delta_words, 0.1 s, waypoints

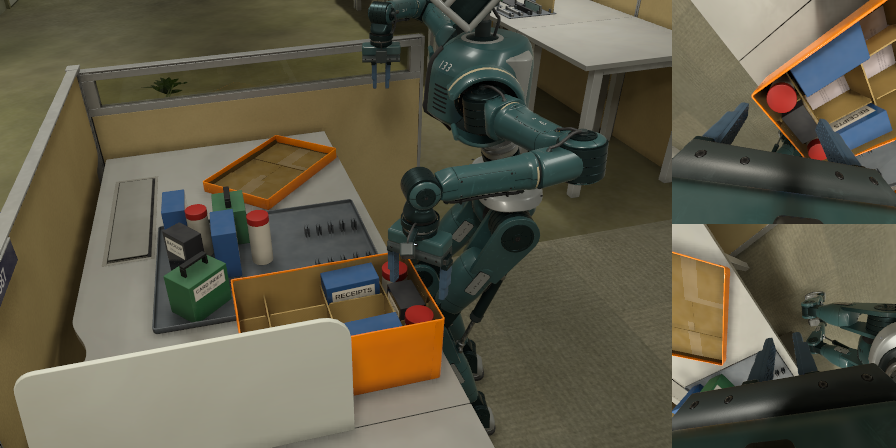R 110 630 1790, -1 100 0, 100 1 -5, 26. L 128 727 932, 1 100 0, -82 1 57, 94. Base. Camera 949, -2 53 85, 100 4 0

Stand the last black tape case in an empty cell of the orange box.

R left 1 up 1 tipaway 0 L right 0 ccw 25 tipleft 1 open 7 B500500500
